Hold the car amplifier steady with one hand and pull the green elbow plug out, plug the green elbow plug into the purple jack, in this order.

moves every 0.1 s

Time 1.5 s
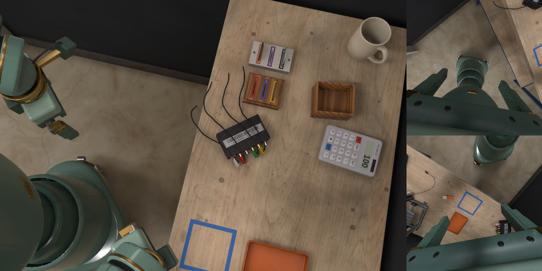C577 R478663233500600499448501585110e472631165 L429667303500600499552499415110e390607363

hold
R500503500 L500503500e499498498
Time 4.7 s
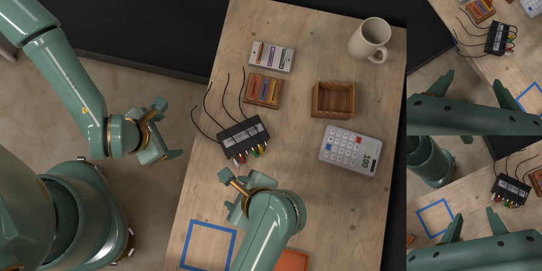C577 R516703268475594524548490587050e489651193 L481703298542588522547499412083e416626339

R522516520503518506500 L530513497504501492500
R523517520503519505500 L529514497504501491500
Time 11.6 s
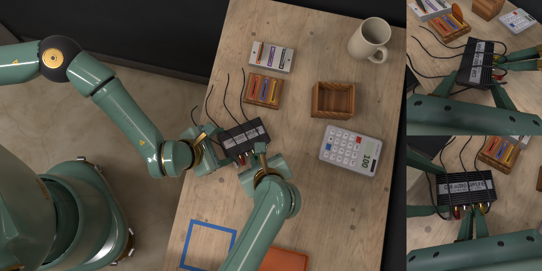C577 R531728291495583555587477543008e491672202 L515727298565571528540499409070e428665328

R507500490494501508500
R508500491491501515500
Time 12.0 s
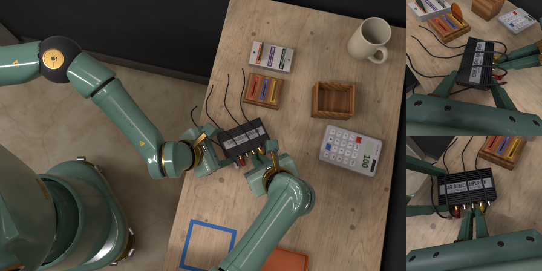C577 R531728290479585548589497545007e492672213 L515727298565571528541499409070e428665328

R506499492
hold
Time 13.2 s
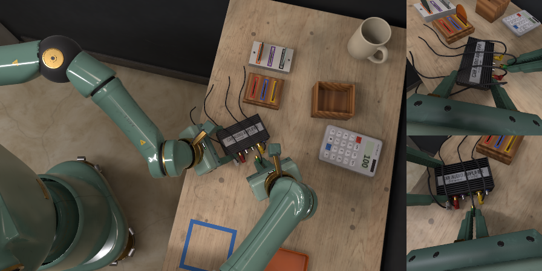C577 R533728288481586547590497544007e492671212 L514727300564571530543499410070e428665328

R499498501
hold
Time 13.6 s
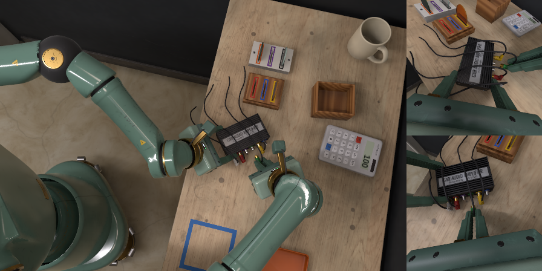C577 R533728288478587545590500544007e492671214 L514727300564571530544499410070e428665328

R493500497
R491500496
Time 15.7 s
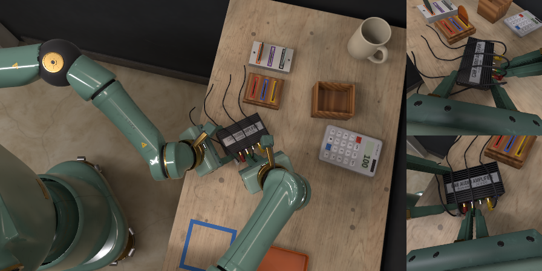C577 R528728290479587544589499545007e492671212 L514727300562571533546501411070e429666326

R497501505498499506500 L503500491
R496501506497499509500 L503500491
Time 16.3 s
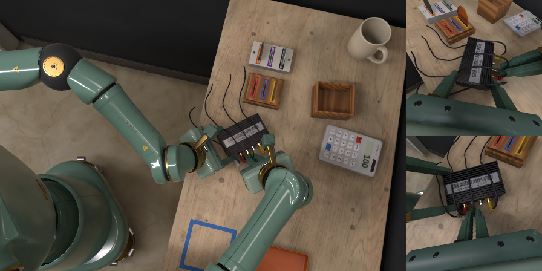C577 R528728290476587542589503545007e492672213 L515727299562571534546502411070e429666325

R494501509501499503500 L502501492
R493501510505499494500
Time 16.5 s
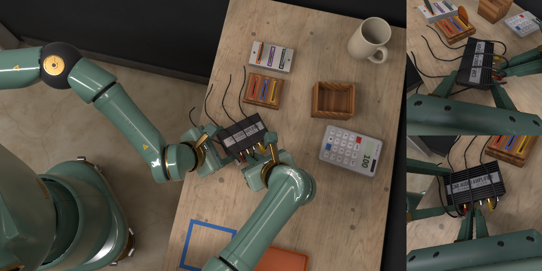C577 R528728291477588542589502545007e492672216 L515727299562571534547502412070e429666325

R493502508503500500500
R493502508499499509500
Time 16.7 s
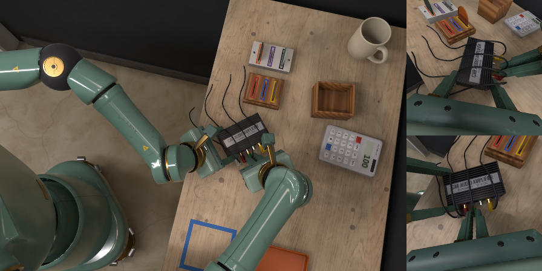C577 R528728291476588542589503545007e492672214 L515727299562571535547502412070e429666325

R493501509501499503500
R493501509506499493500
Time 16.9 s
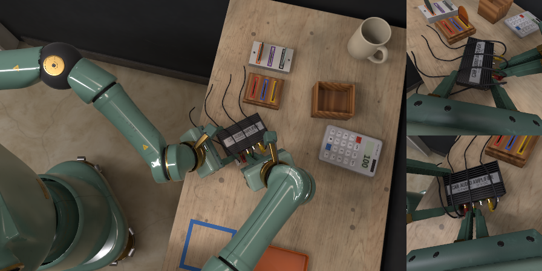C577 R528728291477588541589502545007e492672216 L515727299562571534547502412070e429666325

hold
R493501508503499502500
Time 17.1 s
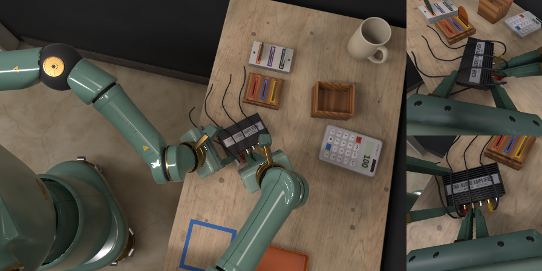C577 R528728291481588544589497545007e492672211 L515727299562571535547502412070e429666325

hold
hold
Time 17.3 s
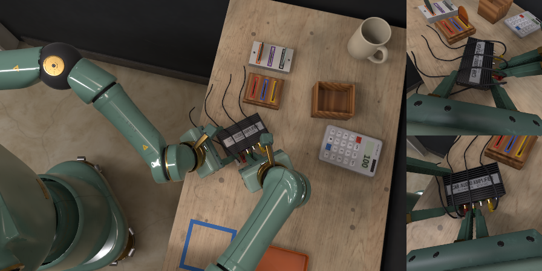C577 R528728291479588543589499545007e492672212 L515727299562571534547502412070e429666325

hold
R494502508499499507500
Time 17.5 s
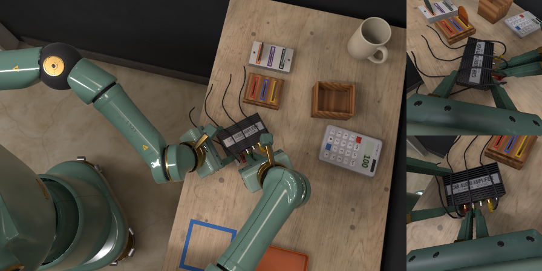C577 R528728291478588543589500545007e492672212 L515727299562571535547502412070e429666325

R495502508497499510500
R495502508501499502500
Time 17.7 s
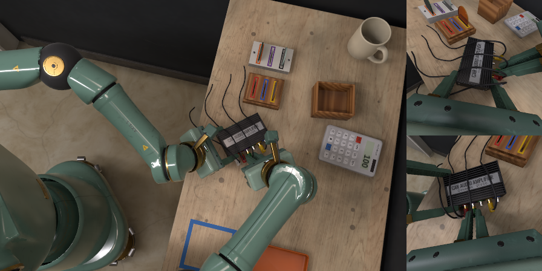C577 R528728291473588539589507546007e492672218 L515727299562571534547502412070e429666325

R494501508506500493500
R494501507504500499500
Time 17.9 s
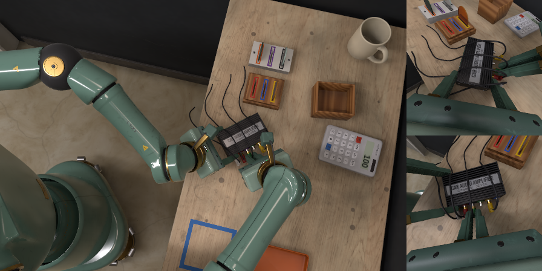C577 R528728291479588543589499545007e492672213 L515727299562571535547502412070e429666325

R494501508499499510500
R495501509500499506500
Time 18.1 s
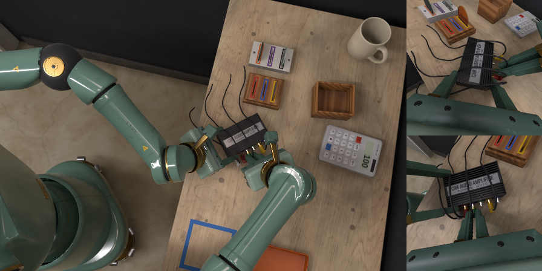C577 R528728291472587540589508545008e492672217 L515727299562571534547502412070e429666325

R494501509504499496500
R495501506505500494500
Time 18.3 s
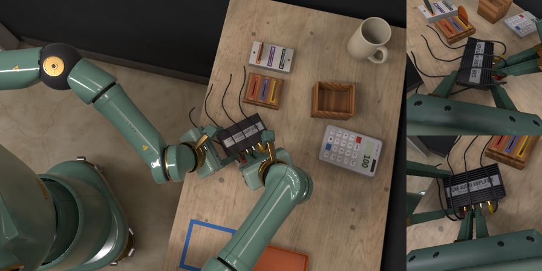C577 R527728292478588542589501545007e492672215 L515727299562570534547502412070e429666325

R495501505
hold
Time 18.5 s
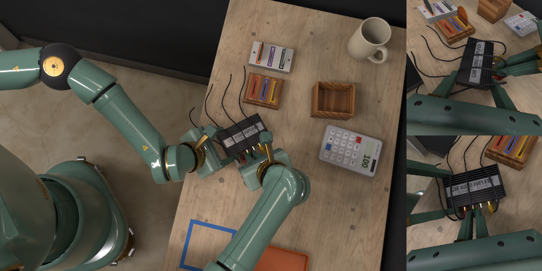C577 R527728292479588543589500545007e492672213 L515727299562570534547502412070e429666325

hold
R495501503 L501501494
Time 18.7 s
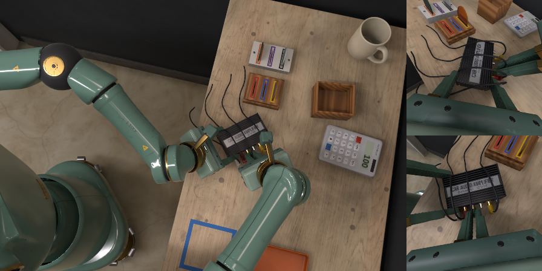C577 R527728292479588543589500545007e492672213 L515727299562570534546502411070e429666325

R496501501502501501500 L500501496
R497501499 L500501497
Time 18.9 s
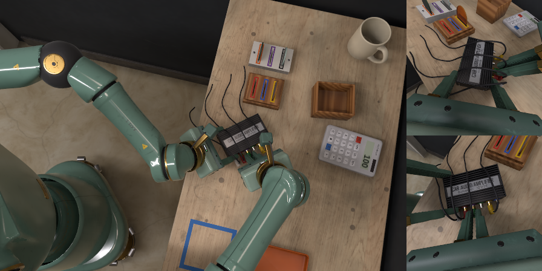C577 R527728292479587544590499544007e492672212 L515727299563571533545501411070e429666326

R498500497501501501500 L499500499
R499500496 L499500500
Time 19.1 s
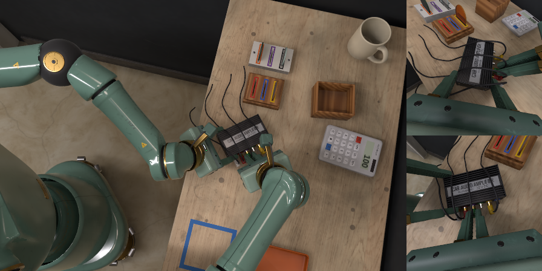C577 R527728291479587545590500544007e492672211 L515727299563571531544500410070e429666327

R500501496 L499500501
hold
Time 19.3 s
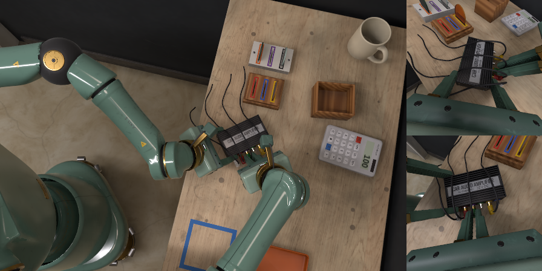C577 R527728291478587545590500544007e492672211 L515727299564571530543500410070e429666327

R501501497500500500500
hold
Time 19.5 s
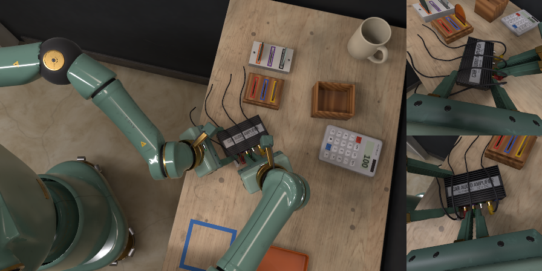C577 R527728291478586546590500544007e492673211 L515727299564571530543500410070e429666327

hold
R500500500499500499514e501495502
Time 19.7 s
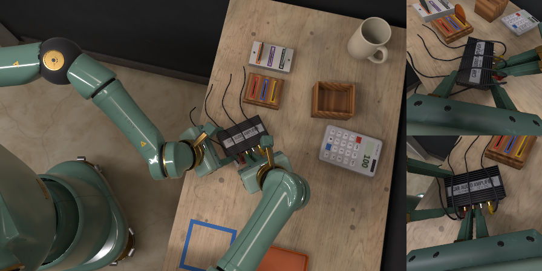C577 R527728291478586546590500544007e492673211 L515727299564571530543500410070e429666327

R499498503499500499505
R499496502
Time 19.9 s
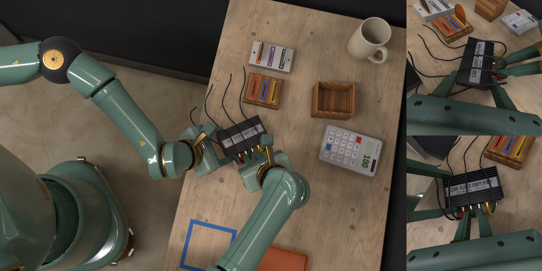C577 R527728292479587545590499544012e492671211 L514727299564571531543500410070e428666328

R499493499 L501500501500499500514
R502490495 L500500500500499500513
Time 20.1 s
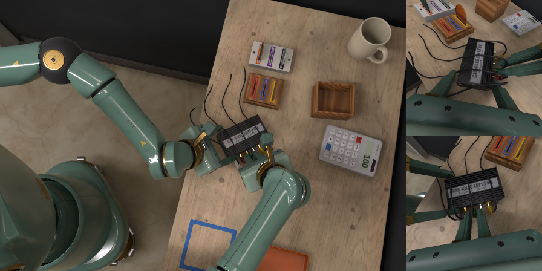C577 R527726291479587545590499544012e492671211 L515727299564571531544500410084e429666328

R503486492 L499499500
R504481490 L497496499
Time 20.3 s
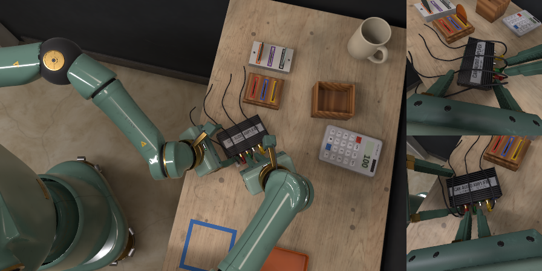C577 R528723289479587545590499544012e492669210 L514727299563571531544500410083e429666327

R505476489500500501540 L494490497
R507472490500500501540 L487479494e499481505
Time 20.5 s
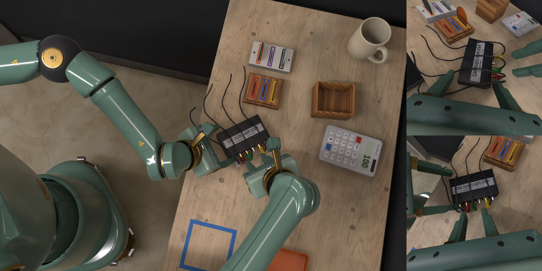C577 R529718287478587545590500544045e492667209 L513724298563571531544500410083e428665328

R510469491500500500540 L481469491500500500527e497472508
R510472495500500500540 L479462490
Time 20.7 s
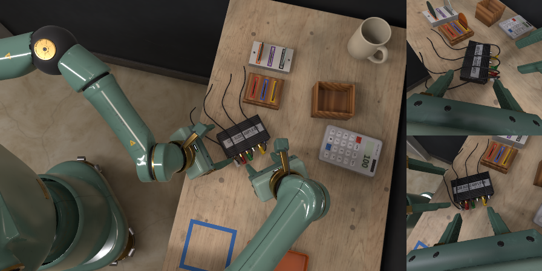C577 R532711285478587545590500544070e492664209 L508717296563571531544500410100e428659330

R510477500500500500540 L481463491
R506487502500500500525 L489477495
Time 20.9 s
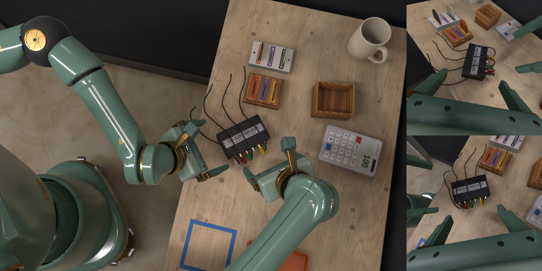C577 R534707286478587545590500544108e492662211 L505710294564571531544500410110e427653331

R502495501 L496492498
hold
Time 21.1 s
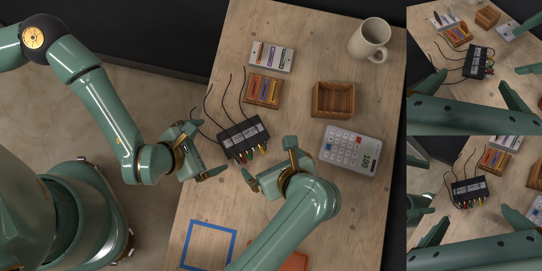C577 R534707286478587545590500544110e492662212 L505709294563571531544500410110e427652332

hold
hold
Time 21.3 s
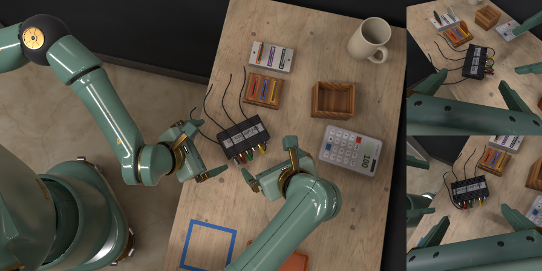C577 R534707286478587545590500544110e492662212 L505709294563571531544500410110e427652331

hold
hold
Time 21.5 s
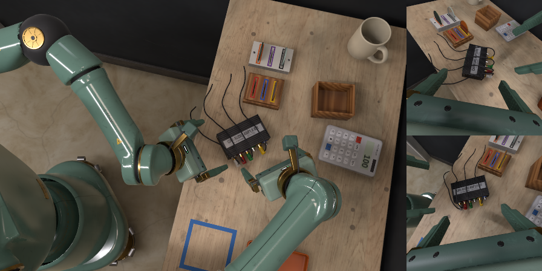C577 R534707286478587545590500544110e492662212 L505709294563571531544500410110e427652331

hold
hold
